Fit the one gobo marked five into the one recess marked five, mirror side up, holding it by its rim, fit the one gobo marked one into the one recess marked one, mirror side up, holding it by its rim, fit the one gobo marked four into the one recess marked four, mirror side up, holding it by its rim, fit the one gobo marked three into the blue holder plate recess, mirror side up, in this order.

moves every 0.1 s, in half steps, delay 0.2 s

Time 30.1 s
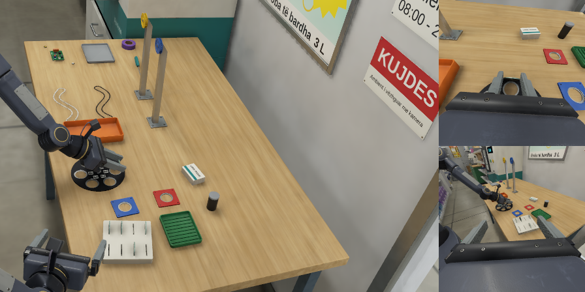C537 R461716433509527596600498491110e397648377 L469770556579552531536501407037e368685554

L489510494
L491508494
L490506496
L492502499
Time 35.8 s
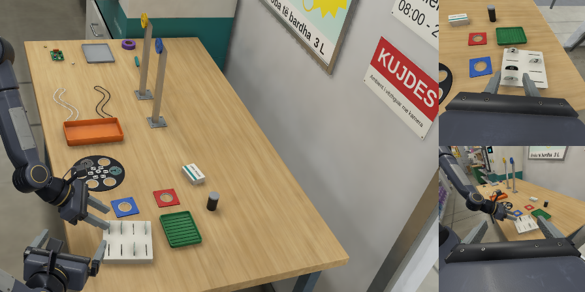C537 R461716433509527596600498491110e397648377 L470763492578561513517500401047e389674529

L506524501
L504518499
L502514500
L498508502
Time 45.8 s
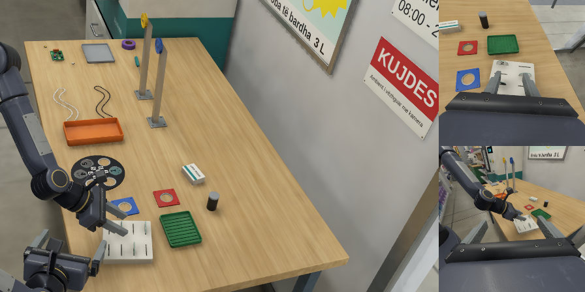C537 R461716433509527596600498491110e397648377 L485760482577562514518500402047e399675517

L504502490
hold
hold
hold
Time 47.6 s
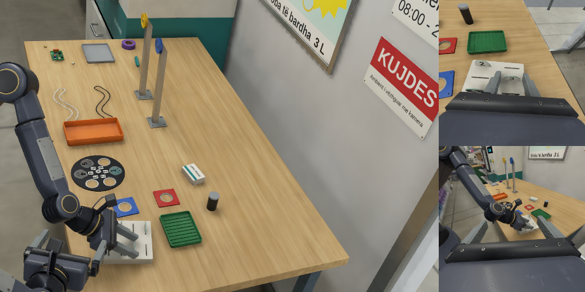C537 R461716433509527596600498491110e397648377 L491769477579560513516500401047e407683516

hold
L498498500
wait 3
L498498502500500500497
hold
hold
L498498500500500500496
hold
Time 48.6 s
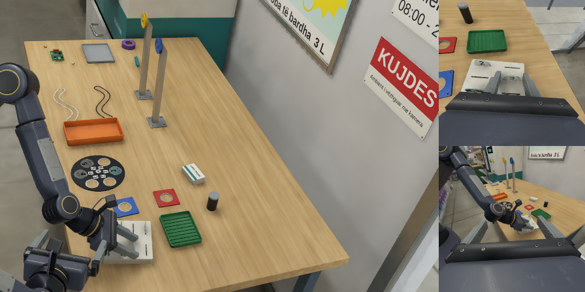C537 R461716433509527596600498491110e397648377 L491770477579561513516500401047e407683516

L498498500500500500497
hold
L498498502500500500497
hold
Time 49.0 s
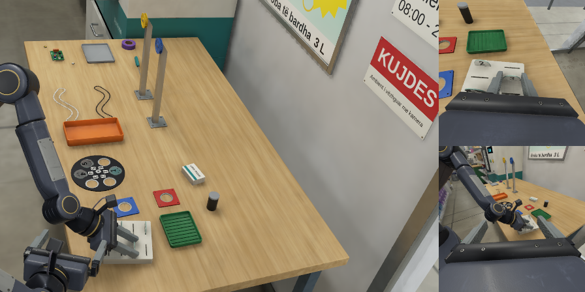C537 R461716433509527596600498491110e397648377 L491769477578561513516500401040e407683515

L498498502500500500497
hold
L496498499
hold
L498498500
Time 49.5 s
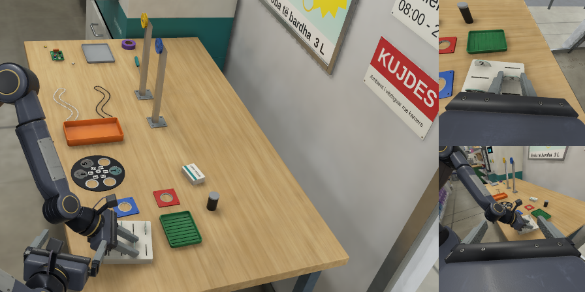C537 R461716433509527596600498491110e397648377 L491769477578561513516500401037e407683515

hold
hold
L498486500
L498474502
L496468499
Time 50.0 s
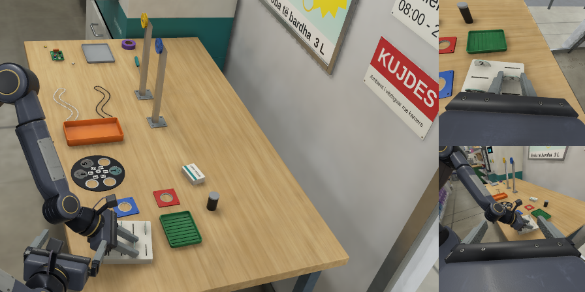C537 R462716433509527596600498491110e397648377 L491768477578561513516500401037e406683515

L496468501
L492458511
L487452526499498504500
L477460551499498508500
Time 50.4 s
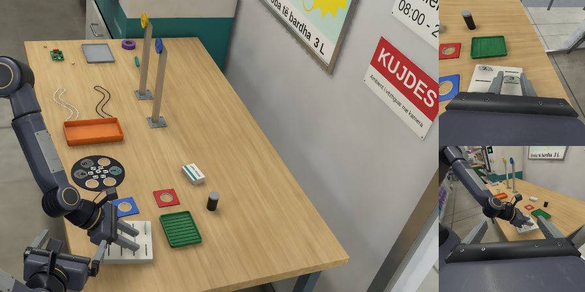C537 R462716433509527596600498491110e397648377 L491761478578561513516500401037e402678516

L466474571498498512500
L459488584498498514500
L461498587498498514500
L461506585498498514500
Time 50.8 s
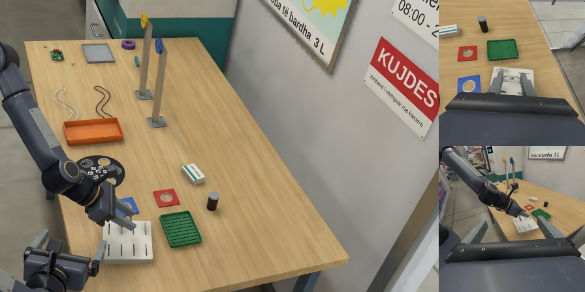C537 R461716433509527596600498491110e397648377 L485755492573567513518500402037e391670522

L461512585498498514500
L463526577498498514500
L469540566498498514500
L478548547498498510500
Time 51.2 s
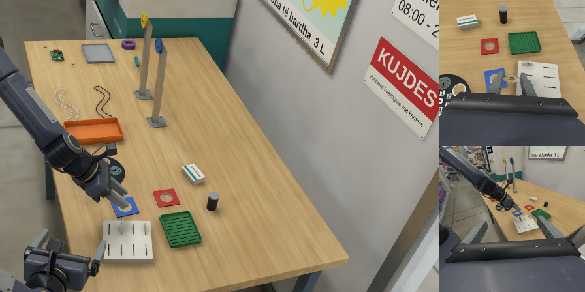C537 R461716433509527596600498491110e397648377 L477758510566574513519500402037e382668529

L487546530499500506500
L492528513500500502500
hold
hold
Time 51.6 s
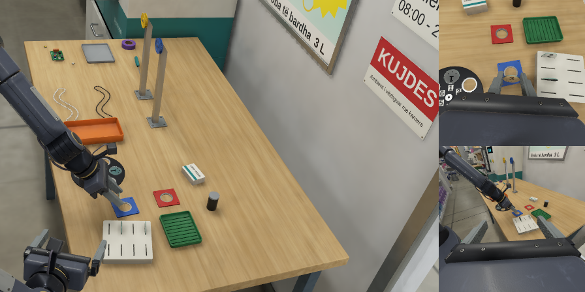C537 R461716433509527596600498491110e397648377 L474767517562578512519500402037e382671533

hold
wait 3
L500498498
hold
hold
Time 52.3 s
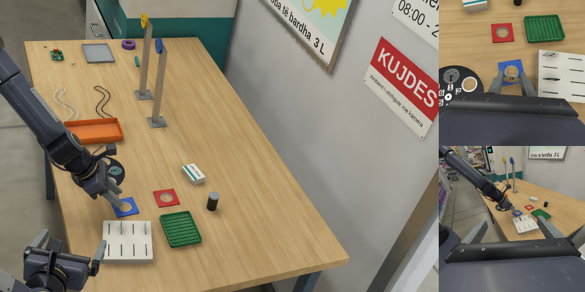C537 R461716433509527596600498491110e397648377 L474767517562578513520500402037e382671533

hold
L498506502500500500496
L498512502500500500509
L500512502
L502508500
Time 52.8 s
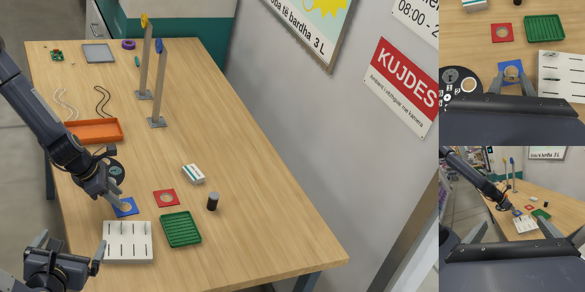C537 R461716433509527596600498491110e397648377 L474769517562578513520500402037e383672533

L506504501
L508504501
L510506502
L508506501
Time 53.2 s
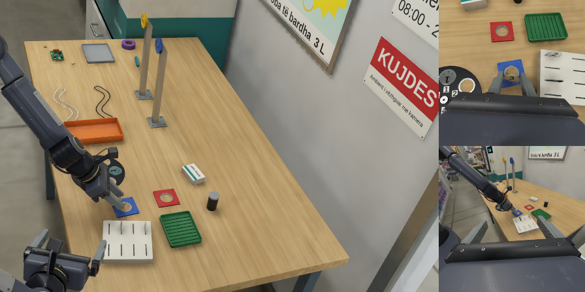C537 R461716433509527596600498491110e397648377 L476771517562578513520500402037e385673533

L506508501
L506506501
L508504503
L508504503
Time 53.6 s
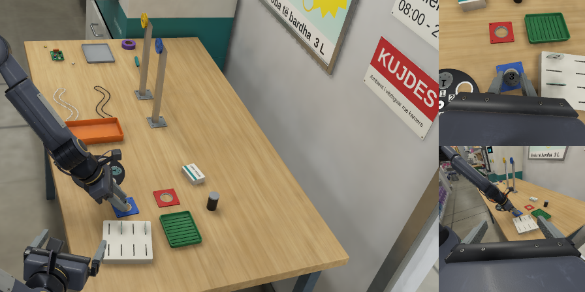C537 R461716433509527596600498491110e397648377 L478772517562578512520500402037e387675533

L506504501
L502502500
L500500500
L498500500
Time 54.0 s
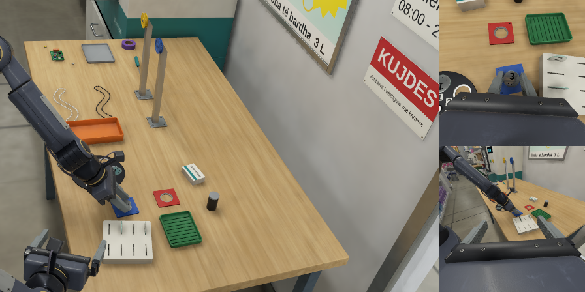C537 R461716433509527596600498491110e397648377 L479773518562578512520500402037e388676534

L498500500
hold
hold
L498498500500500498510
hold
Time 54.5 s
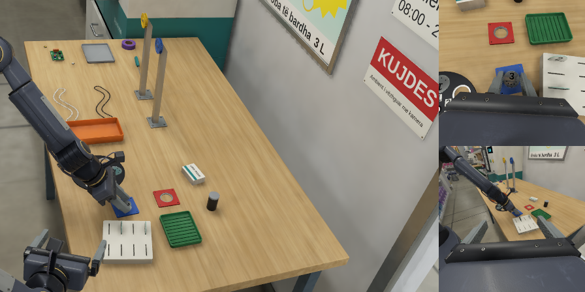C537 R461716433509527596600498491110e397648377 L479773518562578513520500402037e388676534

L498500500500500500500
hold
hold
hold
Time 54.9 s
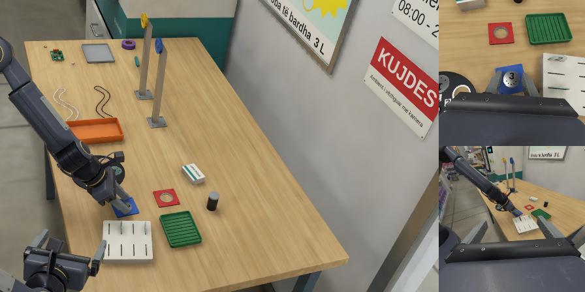C537 R461716433509527596600498491110e397648377 L479774518562578513520500402047e388677534

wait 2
L498476500
L496454499500500498500
L486432498501500494500
L476418496502500488500
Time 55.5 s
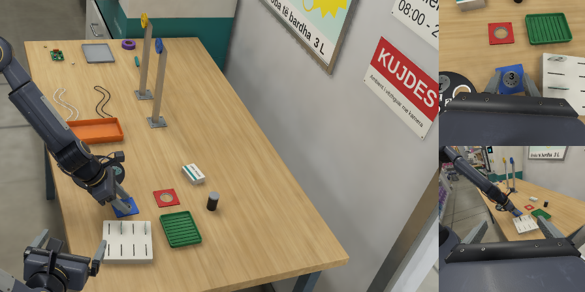C537 R461716433509527596600498491110e397648377 L479770518562577513520500402047e386674533

L465410492503500484500
L455412490503500484500
L453424490502500486500
L459444491502500490500
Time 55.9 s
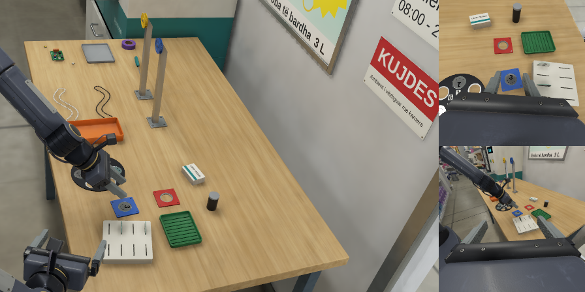C537 R461716433509527596600498491110e397648377 L474753517569571514520500402047e372663530

L476470496
hold
L498498500
hold
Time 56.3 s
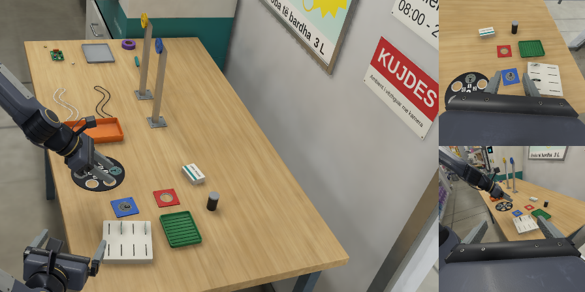C537 R461716433509527596600498491110e397648377 L467743515573567515520500402047e364659528

hold
hold
hold
hold
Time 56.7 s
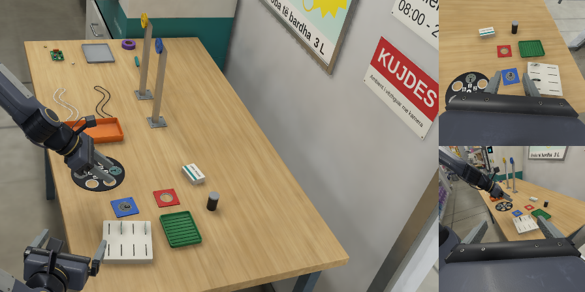C537 R461716433509527596600498491110e397648377 L467743515573567515520500402047e364659528

hold
hold
hold
hold
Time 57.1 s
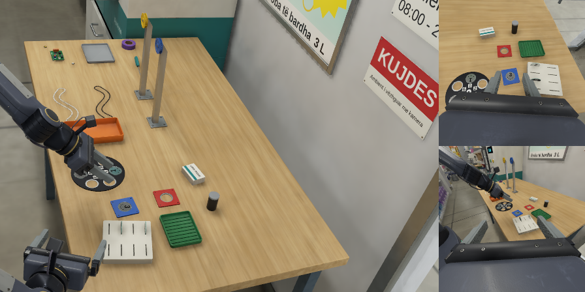C537 R461716433509527596600498491110e397648377 L467743515573567515520500402047e364659528

hold
hold
hold
hold
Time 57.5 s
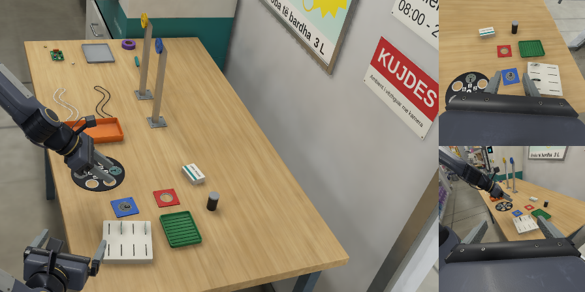C537 R461716433509527596600498491110e397648377 L467743515573567515520500402047e364659528

done
